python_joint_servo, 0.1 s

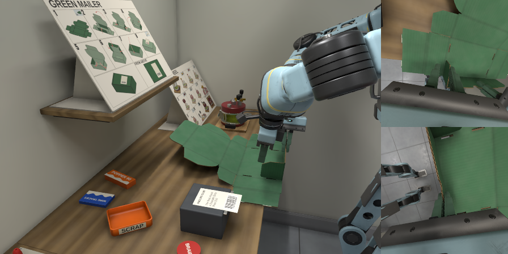R joints 75 27 -106 105 60 -59 -4, 339 -50 807, 3 21 -98, 100 0 3, 3. L joints 88 37 -112 106 68 -52 76, 409 125 856, 12 -21 -97, -3 -98 21, 23. Torso joints 514. Base. Camera 363 966 1286, 29 -88 -38, -95 -31 -2
right.servo_j([1.303, 0.471, -1.854, 1.835, 1.048, -1.029, -0.063])
right.gripper.move(0.003)
left.servo_j([1.529, 0.641, -1.951, 1.853, 1.186, -0.914, 1.333])
left.gripper.move(0.023)
torso.move(0.514)
base.move(0.000, 0.000, 0.000)

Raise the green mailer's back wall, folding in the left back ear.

right.servo_j([1.304, 0.469, -1.854, 1.831, 1.057, -1.029, -0.071])
right.gripper.move(0.005)
left.servo_j([1.486, 0.726, -1.920, 1.730, 1.368, -0.738, 0.976])
left.gripper.move(0.030)
